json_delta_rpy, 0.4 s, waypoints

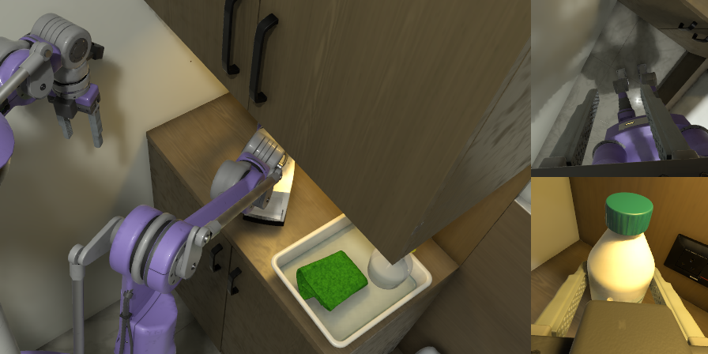R 599 -358 1038, 88 -19 -43, -22 -98 0, 67. L 358 31 1144, 0 1 -100, -14 -99 -1, 50. Camera -316 -321 2038, 59 0 -81, 13 -99 10

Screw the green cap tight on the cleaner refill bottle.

{"right": {"position": {"x": -16.4, "y": -92.5, "z": -25.5}, "rotation": {"roll": -0.1, "pitch": -0.2, "yaw": 0.6}, "grip": 0.68}, "left": {"position": {"x": -0.5, "y": 0.2, "z": 0.2}}}
